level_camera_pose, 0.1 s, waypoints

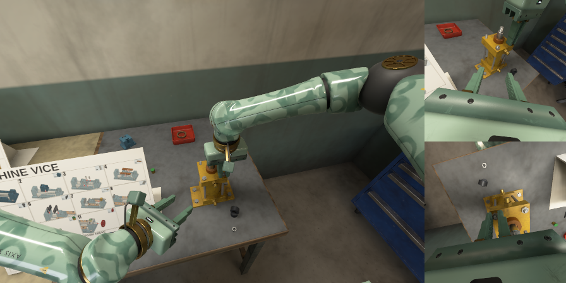R 36 457 340, 0 100 -1, -97 -1 -23, 12. L -86 448 228, 47 48 74, 84 0 -54, 48. Base. Head -13 44. Camera 621, 0 69 73, 100 0 0
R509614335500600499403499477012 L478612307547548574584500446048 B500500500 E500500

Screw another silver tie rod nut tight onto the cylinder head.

R509614335499600500410499544007 E499500
